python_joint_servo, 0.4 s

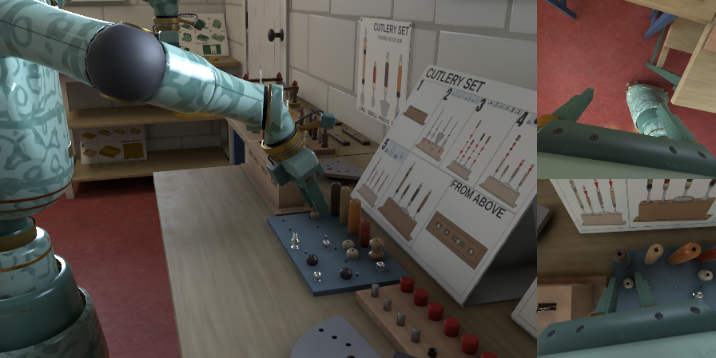R joints 84 50 -99 94 72 -58 -118, 594 -273 40, 47 8 -88, 17 -98 0, 29. L joints 134 69 -128 127 -111 96 -156, 387 317 190, 0 0 -100, 0 -100 0, 110. Torso joints 303. Base. Camera 295 -1134 402, 22 92 -33, 97 -24 -1
right.servo_j([1.472, 0.879, -1.728, 1.635, 1.265, -1.004, -2.052])
right.gripper.move(0.029)
left.servo_j([2.344, 1.208, -2.225, 2.209, -1.946, 1.674, -2.728])
left.gripper.move(0.110)
torso.move(0.303)
base.move(0.000, 0.000, 0.000)

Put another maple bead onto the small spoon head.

right.servo_j([1.448, 0.867, -1.730, 1.611, 1.240, -0.978, -2.055])
